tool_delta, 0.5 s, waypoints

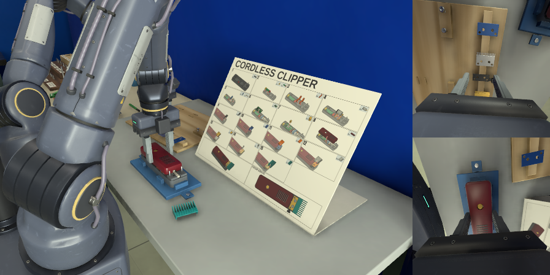R -134 413 751, 0 100 0, 82 0 57, 49. L -163 420 989, 0 100 0, -76 0 -65, 55. Base. Camera 469, -1 44 90, 100 3 0

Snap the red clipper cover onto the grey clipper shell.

R500500504500501500493 L501500499 B500500500
